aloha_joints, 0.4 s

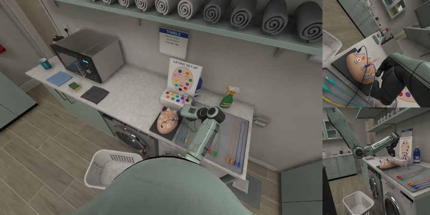R joints 28 16 96 47 -95 -90, 609 -98 159, 35 1 -94, 36 92 15, 4, tips 22 39 129, 24 73 130, 8 52 90, -13 49 79. Torso joints 839. Base. Camera 104 8 911, 60 7 -80, 11 -99 0
[0.483, 0.272, 1.674, 0.822, -1.650, -1.576, 0.04, 0.022, 0.039, 0.129, 0.024, 0.073, 0.130, 0.008, 0.052, 0.090, -0.013, 0.049, 0.079, 0.839, 0.000, 0.000, 0.000]

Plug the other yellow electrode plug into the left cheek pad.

[0.620, 0.245, 1.543, 0.859, -1.804, -1.642, 0.04, 0.022, 0.039, 0.129, 0.024, 0.073, 0.130, 0.008, 0.052, 0.090, -0.014, 0.049, 0.079, 0.839, 0.000, 0.000, 0.000]
